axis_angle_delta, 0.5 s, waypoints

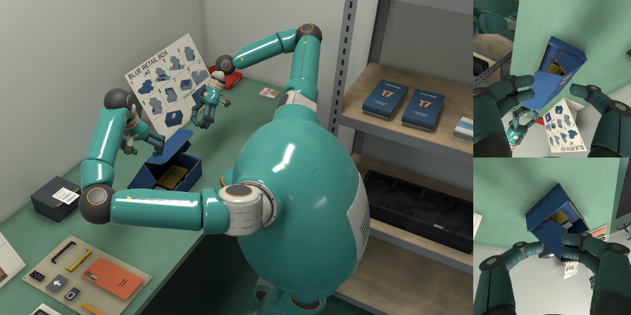R 412 -266 178, 26 57 -78, -74 64 22, 25, tips 0 -21 129, 12 20 131, -12 20 131. L 438 25 265, -6 -30 -95, 96 24 -13, 49, tips 0 34 131, 12 -32 132, -12 -33 132. Base. Camera -243 1019 1201, 28 -72 -63, -93 -36 -1

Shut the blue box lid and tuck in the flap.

right position: 0.7 -1.3 1.1; rotation: -0.56 -0.36 0.74 6.1; gripper: 2.4; thumb: 0.0 0.0 0.0; index: 0.0 0.0 0.0; middle: 0.0 0.0 0.0
left position: 1.5 -11.1 0.0; rotation: 0.64 -0.11 -0.76 22.9; gripper: 5.0; thumb: 0.0 -0.1 -0.1; index: 0.0 0.0 0.0; middle: 0.0 0.0 0.0
base: 0.0 0.0 0.0
